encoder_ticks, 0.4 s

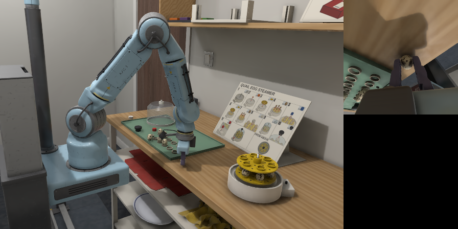R joints 48 33 24 133 -44 24 42, 386 -174 23, 0 0 -100, -64 -77 0, 24. Torso joints 523. Base. Camera -208 -975 514, 53 80 -30, 84 -54 4
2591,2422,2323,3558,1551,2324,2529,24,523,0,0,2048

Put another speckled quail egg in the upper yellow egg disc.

2601,2415,2331,3559,1555,2331,2519,22,524,0,0,2048
